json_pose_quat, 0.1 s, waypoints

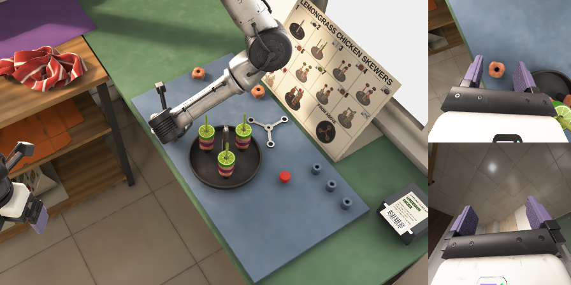R 598 20 396, 0 0 -100, 0 100 0, 94. L 122 206 88, -63 -11 -77, -17 99 0, 59. Base. Camera 917 436 1219, -54 -7 -84, -13 99 0
{"right": {"position": [0.598, 0.020, 0.396], "rotation": [0.000, 0.000, -1.000, 0.000], "gripper": 0.094}, "left": {"position": [0.122, 0.206, 0.088], "rotation": [0.340, 0.081, -0.936, 0.030], "gripper": 0.059}, "base": [0.000, 0.000, 0.000]}

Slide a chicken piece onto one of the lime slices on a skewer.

{"right": {"position": [0.597, 0.020, 0.395]}, "left": {"position": [0.122, 0.206, 0.078], "rotation": [0.338, 0.082, -0.937, 0.029]}, "base": [0.000, 0.000, -0.001]}
